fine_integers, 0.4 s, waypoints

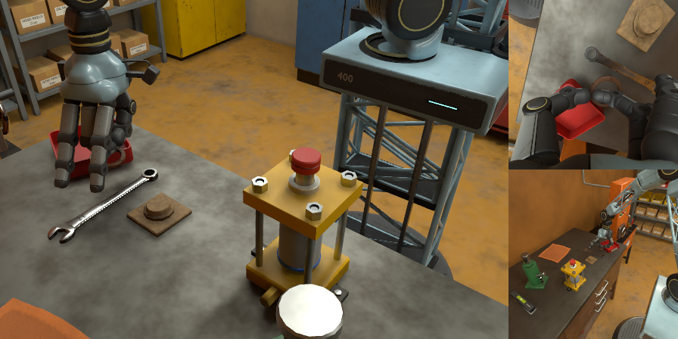R 617 -265 956, 3 6 -100, 91 40 5, 1, tips 0 -15 157, 30 110 168, 0 9 160, -30 111 168. Base. Camera 1010 342 1398, -65 -49 -58, -61 79 0
61688,-26474,95622,-17090,-26251,-978,123,0,-1513,15741,3034,11037,16818,0,940,16008,-3034,11108,16807,0,0,0

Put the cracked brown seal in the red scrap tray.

61039,-34588,95848,-17708,-26184,-706,0,0,-1329,15643,3034,10947,16871,0,672,15863,-3034,11634,16380,7,0,-4
